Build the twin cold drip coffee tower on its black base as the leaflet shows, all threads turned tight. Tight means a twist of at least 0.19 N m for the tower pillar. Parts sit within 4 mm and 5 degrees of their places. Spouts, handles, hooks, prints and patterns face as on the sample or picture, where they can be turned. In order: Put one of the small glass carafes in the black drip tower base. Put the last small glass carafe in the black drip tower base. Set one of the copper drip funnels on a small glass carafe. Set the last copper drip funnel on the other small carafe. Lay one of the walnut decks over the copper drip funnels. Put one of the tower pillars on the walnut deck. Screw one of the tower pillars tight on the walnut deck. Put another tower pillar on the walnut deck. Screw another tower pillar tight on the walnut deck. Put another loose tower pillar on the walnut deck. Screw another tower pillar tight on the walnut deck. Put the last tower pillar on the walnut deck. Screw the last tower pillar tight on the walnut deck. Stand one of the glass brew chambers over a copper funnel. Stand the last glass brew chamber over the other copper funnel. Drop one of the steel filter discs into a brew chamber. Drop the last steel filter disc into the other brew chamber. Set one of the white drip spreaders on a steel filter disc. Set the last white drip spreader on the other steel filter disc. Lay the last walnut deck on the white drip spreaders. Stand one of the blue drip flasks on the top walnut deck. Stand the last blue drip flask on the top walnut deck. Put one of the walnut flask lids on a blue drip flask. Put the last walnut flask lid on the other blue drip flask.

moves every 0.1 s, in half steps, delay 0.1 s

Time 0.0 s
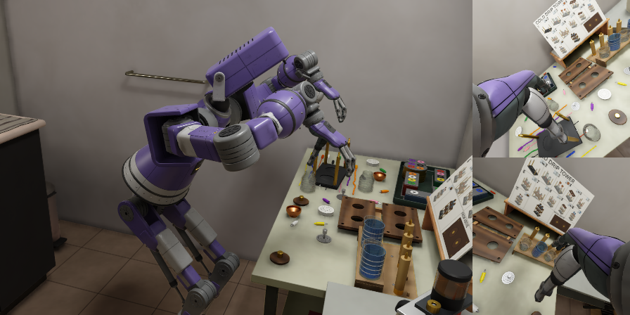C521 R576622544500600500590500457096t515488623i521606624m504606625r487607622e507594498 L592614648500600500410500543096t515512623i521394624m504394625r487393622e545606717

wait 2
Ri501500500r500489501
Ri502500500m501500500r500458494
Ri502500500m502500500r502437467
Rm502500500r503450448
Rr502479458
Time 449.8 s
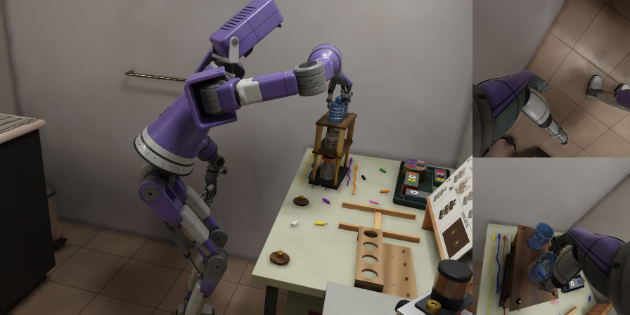C521 R608606672500600499582500557070t515504624i524589626m506589625r490540566e563567587 L472760744449560438471420447096t515512623i521394624m504394625r487393622e453653733

R490440484499496498500
R473444460500490500500e479474460
R460470434500484500500
R450506420500478500500
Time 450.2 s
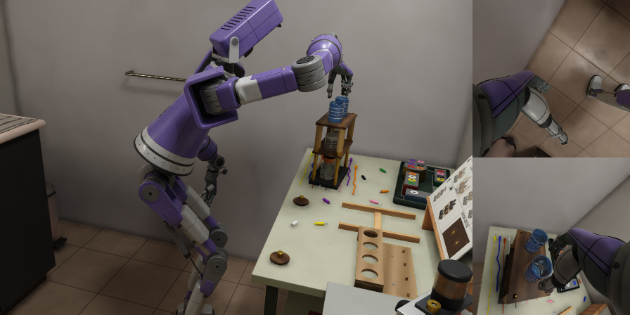C521 R605595668501600499580500560070t515504624i524589626m506589625r490540566e561562584 L472760745449559438471420447096t515512623i521394624m504394625r487393622e453653733

R447538417501476502500
R447550417501478502500
R446552415501478502500
R444552414499476502500e445544411
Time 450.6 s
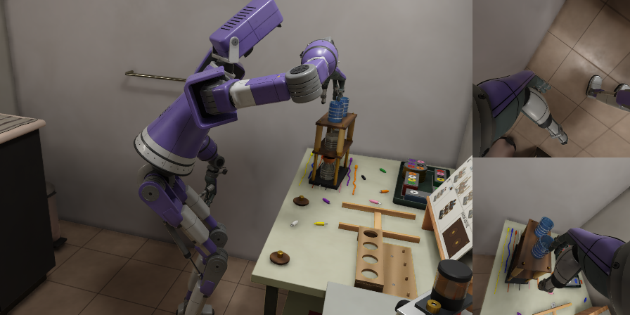C521 R595599652501600500570499571070t515504624i524589626m506589625r490540566e554568565 L472760744449559438471420447096t515512623i521394624m504394625r487393622e453653733

R446550415499476502500e435540414
R447550417501476502500e429542420
R447556419501478502500e424544425
R451564424499480502500e423542438
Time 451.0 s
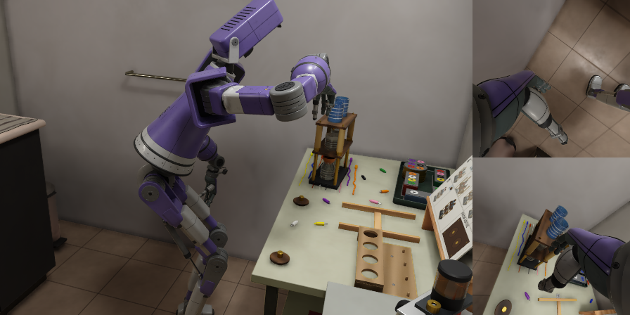C521 R583610634501600500557499582070t515504624i524589626m506589625r490540566e541577547 L472760744449560438471420447096t515512623i521394624m504394625r487393622e453653733

R460576436499482502500e431542450
R468588451501486502500e438538461
R479600466501490502500
R489604482
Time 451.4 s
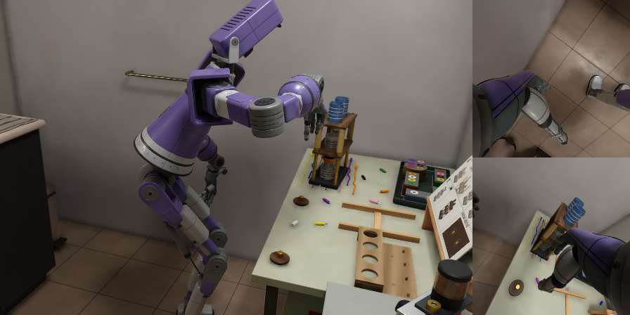C521 R574625621500600500546500589070t515504624i524589626m506589625r490540566e526586536 L472760744449559438471420447096t515512623i521394624m504394625r487393622e453653733

R497610495
R499612498
R500610500
R500610500e510528508
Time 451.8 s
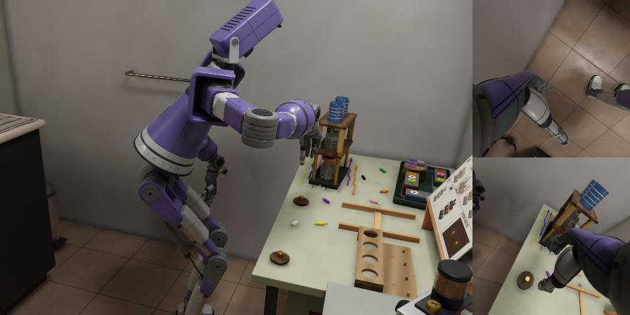C521 R573647618500600500544500590070t515504624i524589626m506589625r490540566e523593534 L472760744449560438471420447096t515512623i521394624m504394625r487393622e453653733

R500598500
R500584500
R500566500
R500542500
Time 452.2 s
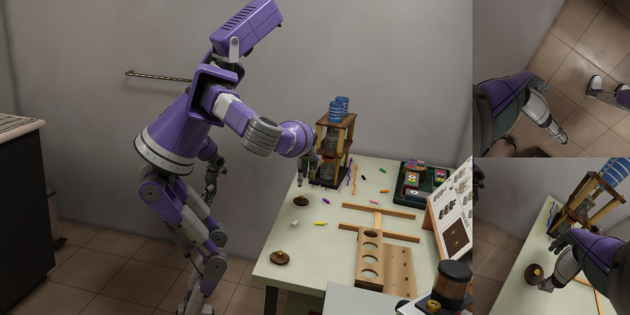C521 R573668618500600500544500590070t515504624i524589626m506589625r490540566e525599536 L472760745449560438471420447096t515512623i521394624m504394625r487393622e454653733

R500522500
R500508500
hold
hold
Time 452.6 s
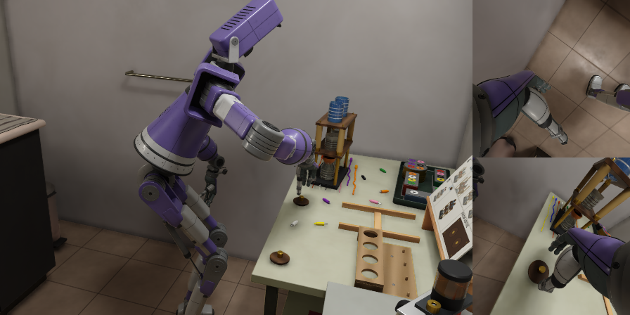C521 R573674618500600500544500590070t515504624i524589626m506589625r490540566e526602537 L472760744449560438471420447096t515512623i521394624m504394625r487393622e453653733

hold
R500500500
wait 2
R500514500t500505500i500497500m500495500
R499528498
R499538498t500505500i500497500m500495500
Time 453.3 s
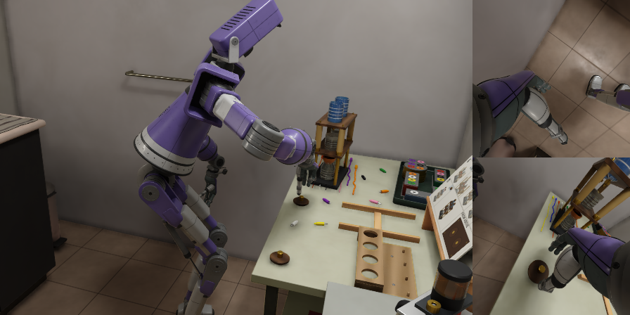C521 R573675618500600500544500590069t515505624i524588626m506588625r490540566e526602537 L472760744449560438471420447096t515512623i521394624m504394625r487393622e453653733

R500538500t500505500i500496500m500495500
R500534500t500505500m500495500
R500524500t500504500i500496500m500495500
R500512500t500504500i500496500m500495500
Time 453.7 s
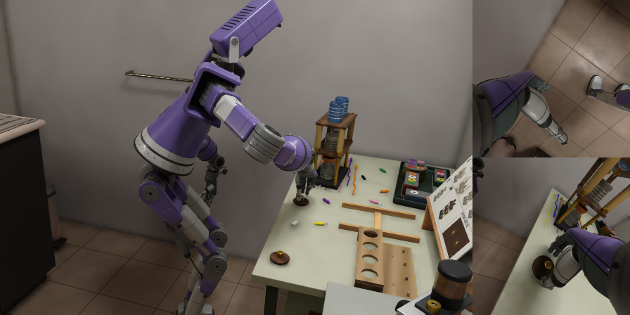C521 R573682618500600500544500590056t515512624i524584626m506581626r490540566e527605538 L472760744449560438471420447096t515512623i521394624m504394625r487393622e453653733

Rt500504500i500495500m500495500
Rt500504500i500495500m500495500
Rt500504500i500494500m500495500
Rt500504500i500494500m500495500
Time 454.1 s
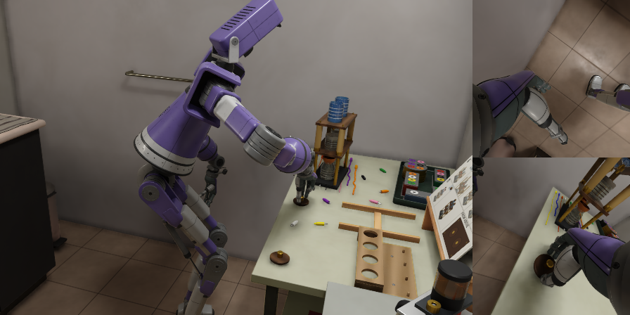C521 R573684618500600500544500590045t515516624i524578626m506575626r490540566e527606538 L472760744449560438471420447096t515512623i521394624m504394625r487393622e453653733

Rt500504500i500494500m500495500
Rt500504500i500494500m500495500
Rt500504500i500494500m500495500
Rt500504500i500493500m500495500
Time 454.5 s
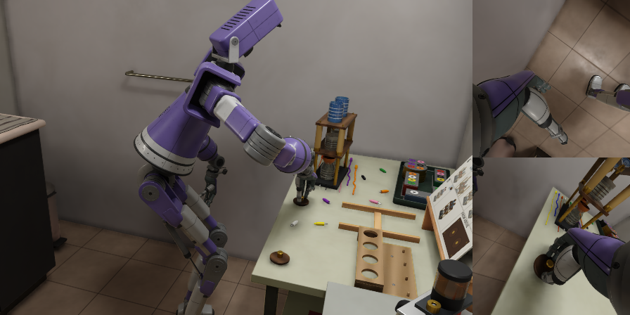C521 R573684618500600500544500590034t515521624i524570626m506569626r490540566e527606538 L472760744449560438471420447096t515512623i521394624m504394625r487393622e453653733

Rt500504500i500493500m500495500
Rt500505500i500493500m500495500
Rt499505500i500493500m500494500
Rt499505500i500493500m500494500
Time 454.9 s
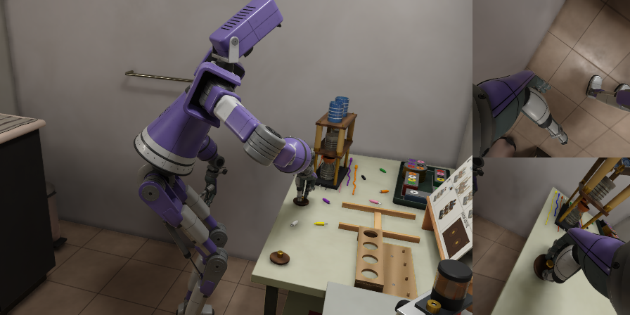C521 R573684618500600500544500590022t516526624i524562626m506562626r490540566e527606538 L472760744449560438471420447096t515512623i521394624m504394625r487393622e453653733

Rt500505500i500493500m500494500
Rt500505500i500493499m500494500
Rt500501500i499498499m500494500
Rt501508498i498495498m500497498r500500499
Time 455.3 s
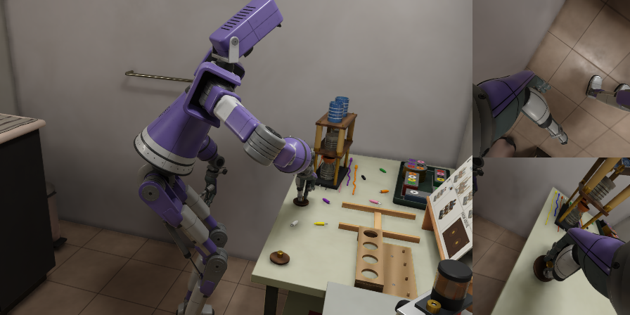C521 R573684618500600500544500590011t515530625i525555627m506556626r490540566e527606538 L472760744449560438471420447096t515512623i521394624m504394625r487393622e453653733

Rt502515495i498493497m500496496r500500497
Rt502521493i498490496m500494495
Rt502519494m499493496r500500497
Rt502517494i497489496m499492496r500500497
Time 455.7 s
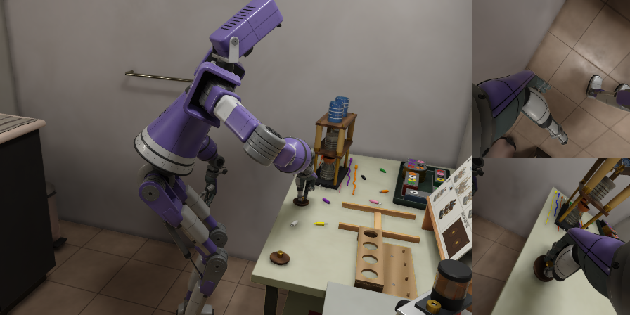C521 R573684618500600500544500590009t515532624i525555626m506555625r490540564e527606538 L472760744449560438471420447096t515512623i521394624m504394625r487393622e453653733

hold
Rr500500497
R500496500
R500490500m500493497r500501497
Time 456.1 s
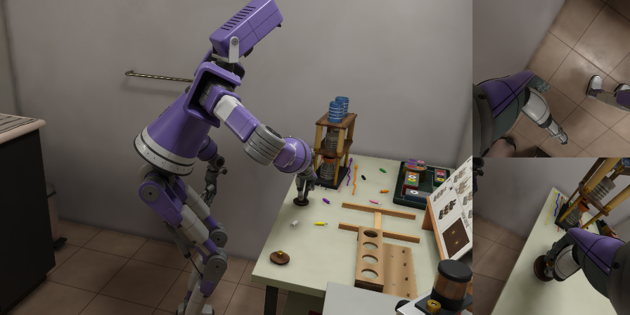C521 R573684618500600500544500590008t514532624i525555626m506554625r490540560e527606538 L472760744449560438471420447096t515512623i521394624m504394625r487393622e453653733

R500482500
R500474500
R500458500t503516495r500501498
R500438500
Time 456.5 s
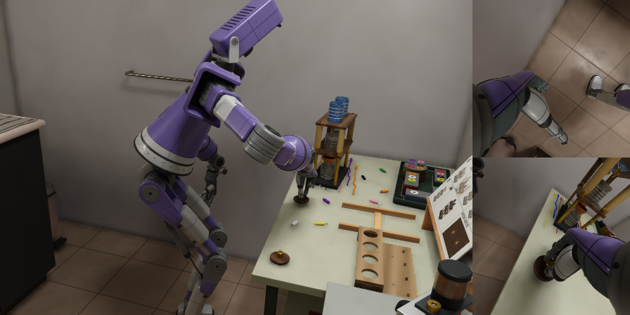C521 R573680618500600500544500590008t514532624i525555626m506555625r490541557e527605538 L472760744449560438471420447096t515512623i521394624m504394625r487393622e453653733

R502414499e491462488
R500398500
R500392500
R500390500
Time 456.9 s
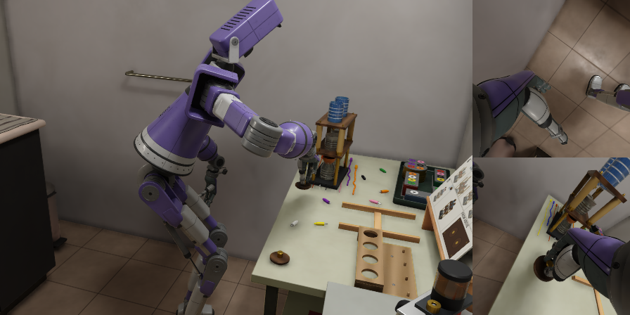C521 R573664618500600500544500590008t514532624i525555626m506554625r490542556e524598535 L472760744449559438471420447096t515512623i521394624m504394625r487393622e453653733

R500390500
R500390500
R500390500
R501390502e507462502
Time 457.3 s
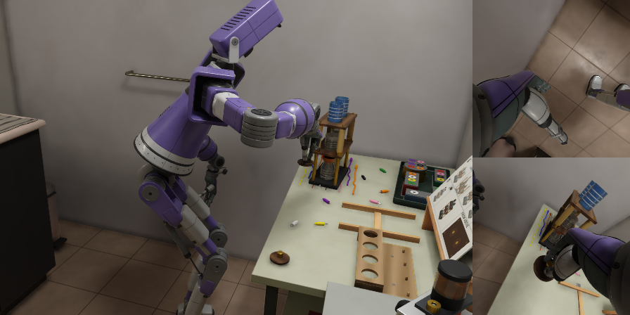C521 R573641618500600500544500590008t514532624i525555626m506554625r490542556e522591534 L472760744449560438471420447096t515512623i521394624m504394625r487393622e453653733

R503388505
R507392511
R516398529500504500500
R529410546498508501500
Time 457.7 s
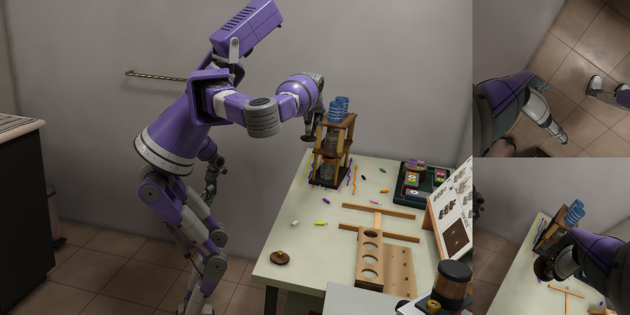C521 R573618619500600500544500590008t514532624i525555626m506554625r490542556e525584535 L472760744449560438471420447096t515512623i521394624m504394625r487393622e453653733

R541426568498512501500t504516495i496488495r500501500
R549444582500512500500e578454566
R553462589502514499500e574458573
R556466593502516499500e569458581
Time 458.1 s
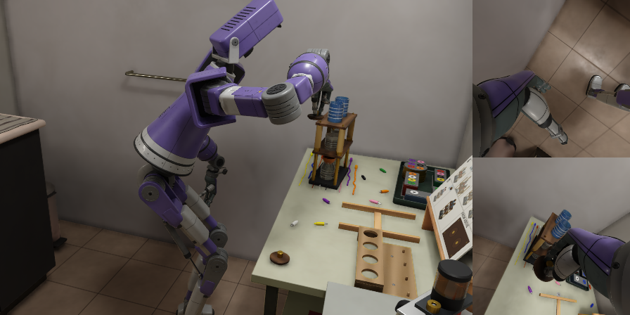C521 R581602631500600499550501586008t515532624i524555626m506554625r490543556e539576546 L472760745449560438471420447096t515512623i521394624m504394625r487393622e453653733

R554472593500516500500e562462583
R557470595499514498500
R556472593499514498500
R556472593501516498500
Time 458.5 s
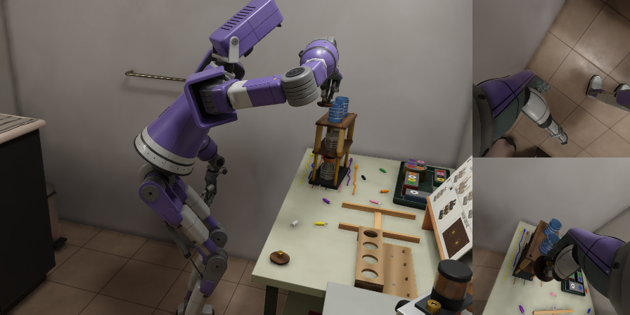C521 R592596650499600499559501581008t515532624i523555626m506554625r490543556e553567564 L472760745449560438471420447096t515512623i521394624m504394625r487393622e454653733

R556472591501516498500
R556472591501514498500t502517495i498487495m500495497e526470603
R556472593499514498500
R556472593499516498500
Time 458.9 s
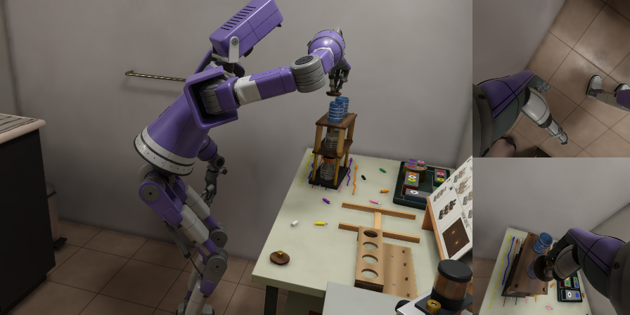C521 R604590670499600500567501574008t515532624i524555626m506554625r490543556e561561585 L472760744449560438471420447096t515512623i521394624m504394625r487393622e453653733

R556482591501516498500
R554498585501514498500
R540524564501510498500
R525546539501506498500
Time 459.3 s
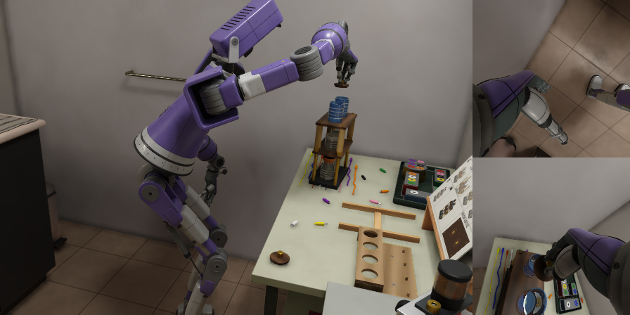C521 R613586686499600500574501567008t514532624i525555626m506554625r490543556e562559610 L472760745449560438471420447096t515512623i521394624m504394625r487393622e453653733

R514546515e507516511
R507532502
R502516499500500500500
hold
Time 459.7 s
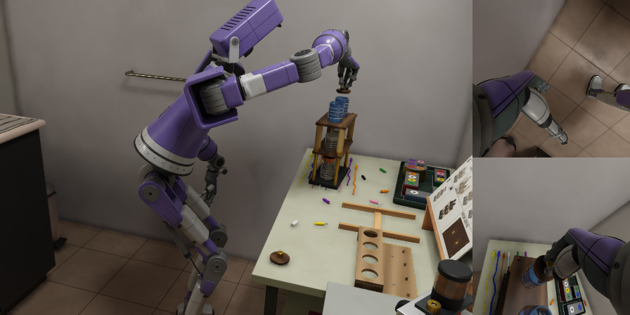C521 R618594694500600500577500564008t514532624i525555626m506554625r490543556e563562615 L472760744449560438471420447096t515512623i521394624m504394625r487393622e453653733

hold
hold
hold
R499504496508500500500
R498508492515500500500
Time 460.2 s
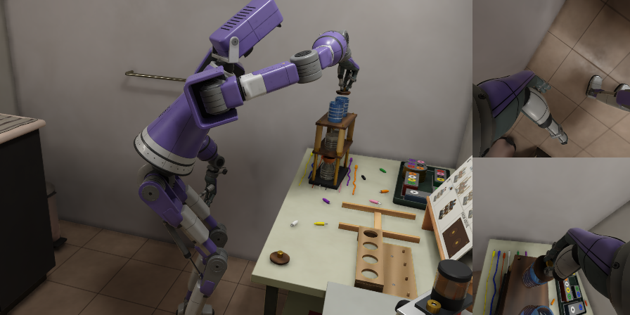C521 R618594694500600500577500564008t514532624i525555626m506554625r490543556e563562614 L472760744449560438471420447096t515512623i521394624m504394625r487393622e453653733

R500514492
R499516496
R498518501t504517495
R500514500
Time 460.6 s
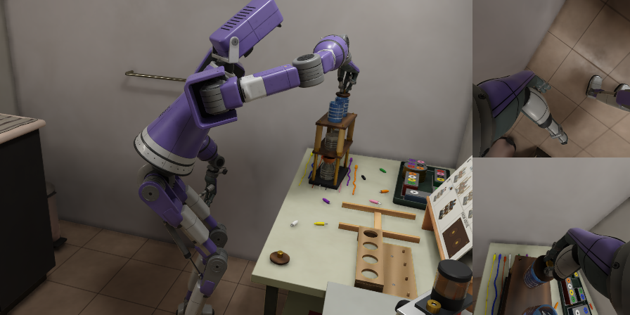C521 R618597693500600506577496564008t514532624i525555626m506554625r490543556e565565609 L472760744449560438471420447096t515512623i521394624m504394625r487393622e453653733

R502512499
R500510500
hold
R500502500
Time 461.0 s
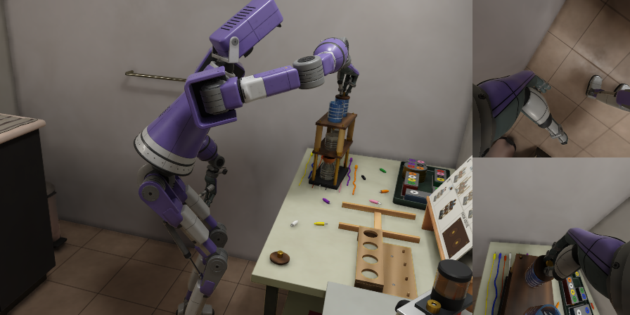C521 R618599693500600506577496564008t515532624i525555626m506554625r490543556e565566609 L472760744449560438471420447096t515512623i521394624m504394625r487393622e453653733

hold
hold
Rt503513496i497490496m500496498
Rt501504499i499497499m500499500
Rt500499500i500501500m500501500
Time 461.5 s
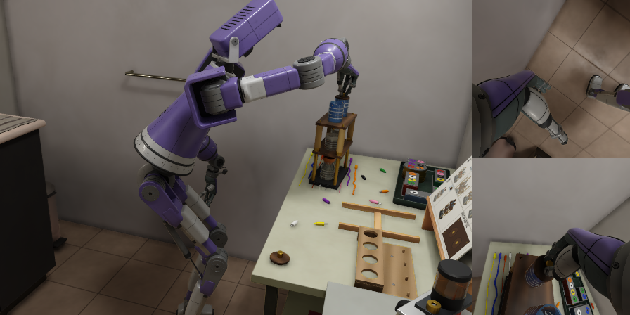C521 R618600693500600506577496564008t515532624i525555626m506555625r490543556e565566609 L472760744449560438471420447096t515512623i521394624m504394625r487393622e453653733

Rt500499500i500501500m500501500
Rt500498500i500502500m500502500
Rt500498500i500502500m500502500
Rt500495500i499507500m500508500r500499502
